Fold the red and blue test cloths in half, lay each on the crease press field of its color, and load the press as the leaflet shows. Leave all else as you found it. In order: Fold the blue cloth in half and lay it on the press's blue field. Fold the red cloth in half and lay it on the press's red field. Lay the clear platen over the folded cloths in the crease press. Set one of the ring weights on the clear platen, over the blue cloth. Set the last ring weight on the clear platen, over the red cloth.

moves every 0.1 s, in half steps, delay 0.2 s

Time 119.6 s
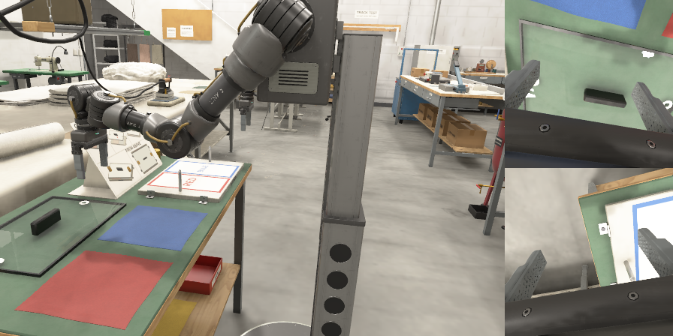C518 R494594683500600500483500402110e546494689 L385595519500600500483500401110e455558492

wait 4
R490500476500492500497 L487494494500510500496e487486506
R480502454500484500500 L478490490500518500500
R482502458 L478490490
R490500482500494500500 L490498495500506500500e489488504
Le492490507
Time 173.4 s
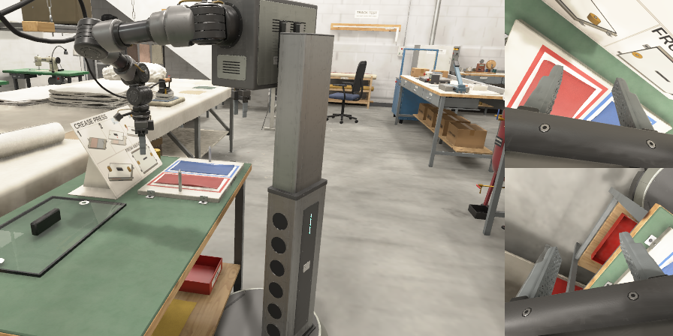C518 R478588724500600500560500420070e524487741 L394606605500600500470500596060e377502554

L501500502 B500500557
B500500550
R503500501 L501500502 B500500542
B500500534
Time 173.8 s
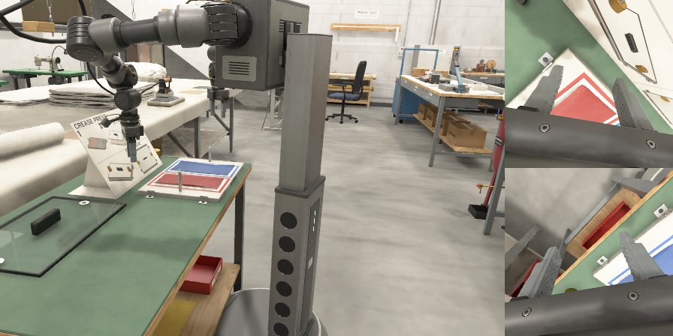C518 R454588715500600500574501432070e497487740 L392606583500600500454500589060e384502531

L501498502 B500500525
B500500516
R504500503 L500498504500502500500
hold
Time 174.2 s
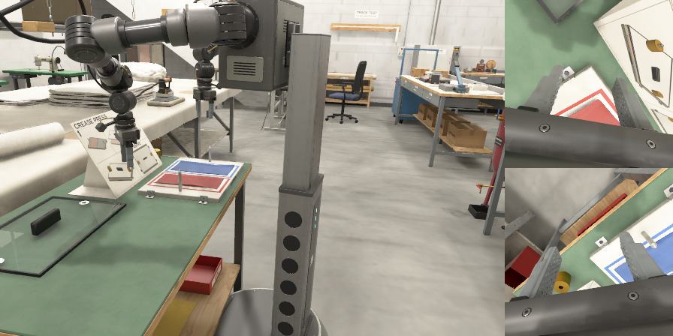C518 R442588708500600500579501439070e485487738 L393606571500600500446500584060e389502521

hold
hold
hold
hold
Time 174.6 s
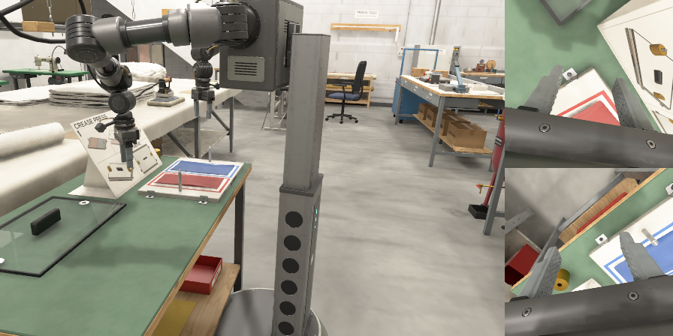C518 R442588708499600500580501440070e485487738 L393605571500600500446500584060e389502520

L487504480500492500500
L474508457500484500500
L459512433500476500500
L452514419500472500500
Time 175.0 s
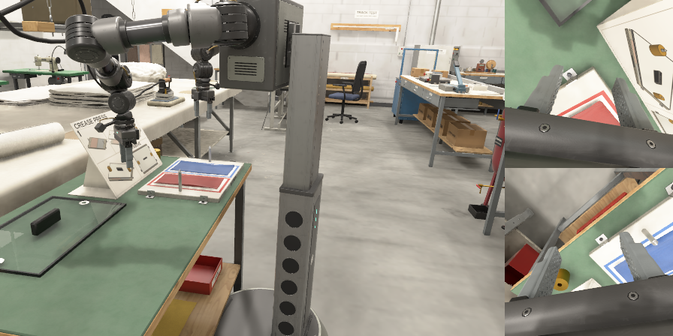C518 R442588708499600500580501440070e485487738 L392606569500600500444500583060e389502517

L445516409500468500500
L444516407500466500500e516500431
L440516405500464500500e517500437
L439516407500464500500e518500443
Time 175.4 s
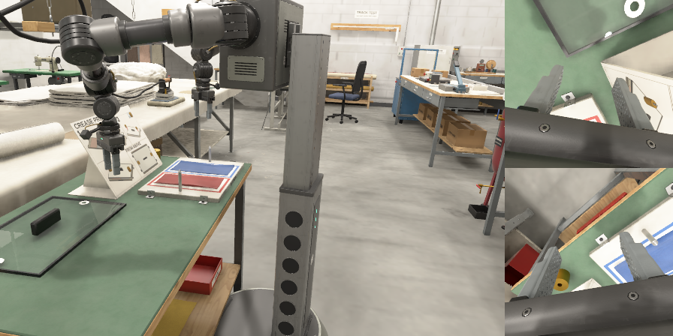C518 R442588708499600500580501440070e485487738 L382609553500600500429500570060e392503503

L440516405500464500500e517506451
L440516405501464502500e518508455
L442516404500464500500e514510466
L441516407500466500500
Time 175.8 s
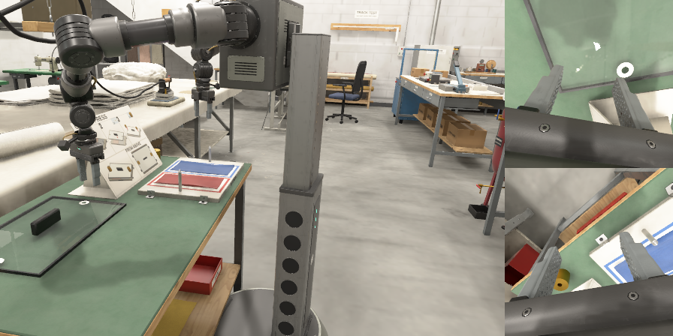C518 R442588708499600500580501440070e485487738 L370612534501600500414500550060e395504493

L443516410498468501500
L446514415499468503500
L454514427498472501500
L463510440500478500500
